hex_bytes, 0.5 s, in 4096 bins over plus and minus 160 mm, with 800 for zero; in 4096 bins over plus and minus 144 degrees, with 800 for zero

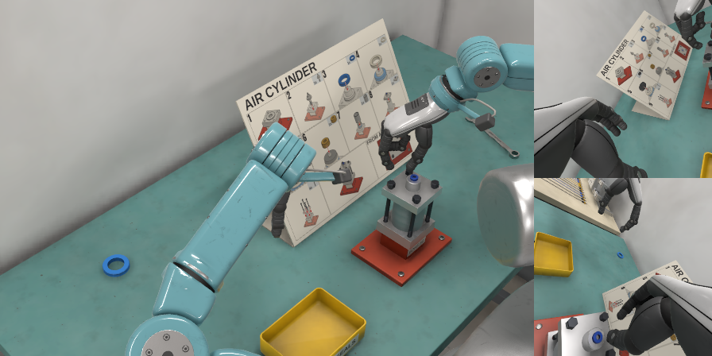R 235 808 962, 1 100 1, -100 1 4, 9, tips 15 30 124, 16 65 125, 6 44 70. L 6 773 807, 0 100 0, 27 0 -96, 63, tips 15 -8 125, 21 -86 126, 4 -86 126. Base. Camera 1005, 0 66 75, 100 0 0

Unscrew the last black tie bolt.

72275580C800802B42E548008008007F47F580E8027FB829800800800800800800568800800800800800800800800800800800800
